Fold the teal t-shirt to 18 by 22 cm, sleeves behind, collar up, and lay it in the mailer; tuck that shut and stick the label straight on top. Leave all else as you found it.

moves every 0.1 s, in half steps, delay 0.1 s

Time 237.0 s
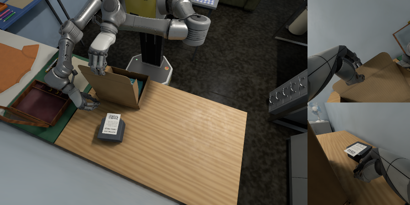C565 R421681332555582516529500404000t517544634i525555636m507554635r489555632e379646436 L445618343487590459527543586026t515471634i525428635m506428635r489428632e548599380

L501500504t501496500i500504500m500505500r500506500
L502500506498500501500t501496500i500504500m500505500r500505500
L502498506498500501500t501496500i500504500m500505500r500506500
L501498504497500500500t501496500i500505500m500505500
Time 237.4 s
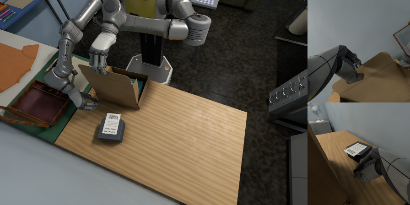C565 R421682332555582516529500404000t517544634i525555636m507554635r489555632e379646436 L445619343486589457527546585013t516464634i525434635m506436635r489436632e548598380

L501500504497500500500t501496500i500505500m500505500r500506500
Lt501496500i500505500m500505500r500506500
Lt501496500i500505500m500505500
Lt500501500i500505500m500504500r500501499
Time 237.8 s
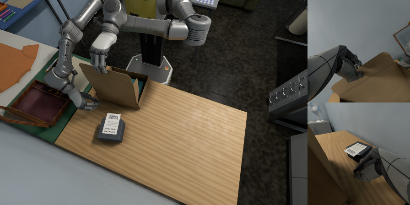C565 R421681332555582516529500404000t517544634i525555636m507554635r489555632e379646436 L445619344486588455527547584004t517460634i525440635m506441635r489441632e548599380

Lt500496499i499501499m500501499r500503499
Lt501489496i499503498m500502498r500504498
Lt502482494i498506497m500503498
Lt502483494i499507497m500504498
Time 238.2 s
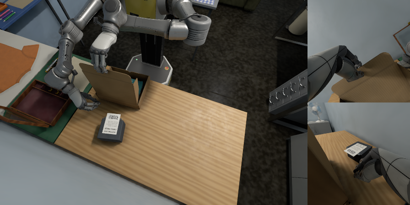C565 R421681332555582516529500404000t517544634i525555636m507554635r489555632e379646436 L445619344486588456527547584001t517460634i524442635m507443635r489442632e548599380

Lt501484494m499505498
Lt501484494i499507497
Lt501484494
Lt501484494
L501496504498500501500t501482493i498508497m500506497r500505498
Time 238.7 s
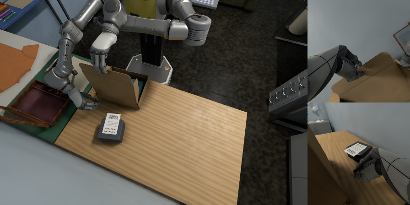C565 R421681332555582516529500404000t517544634i525555636m507554635r489555632e379646436 L445619344486589456527547584000t517458634i525443635m506443635r488442632e548599380

L502498509493498503500t501481493i498509497
L504498512485498507500t501480492
L502500512482500507500t501480492i499509496
L502502509479500506500t501480492
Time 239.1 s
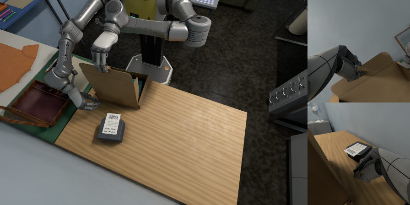C565 R421681332555582516529500404000t517544634i525555636m507554635r489555632e379646436 L446619345484585449525553581000t517458634i524443635m506443635r488442632e549600380

L502502509478500508500t501480493
L503502510478500508500t501481493i498510496
L503502510475498507500t501481493e499518496
L503502510473498508500t501480492e495518497
